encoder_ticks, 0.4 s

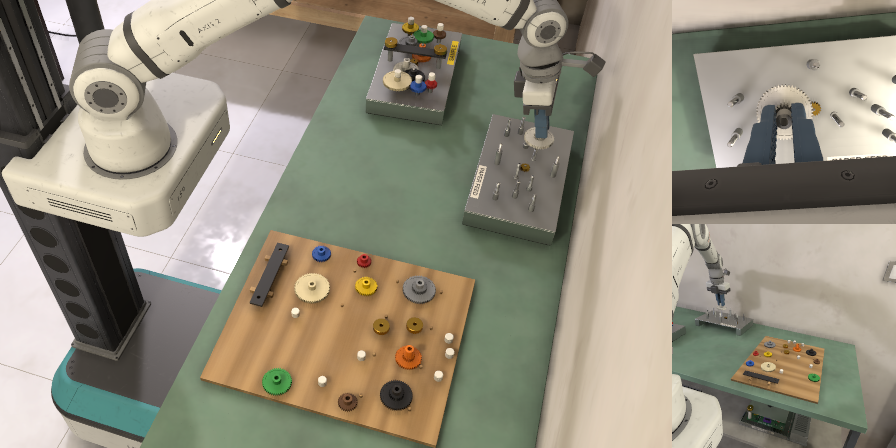R joints -22 54 62 -5 53 25, 754 259 969, 21 1 -98, 0 -100 -1, 12. Torso joints 545. Base. Camera 714 -822 1893, -20 62 -76, 95 31 0
1801,2667,2750,1989,2646,2330,12,545,0,0,2048

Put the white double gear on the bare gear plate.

1801,2677,2759,1987,2626,2331,0,545,0,0,2048
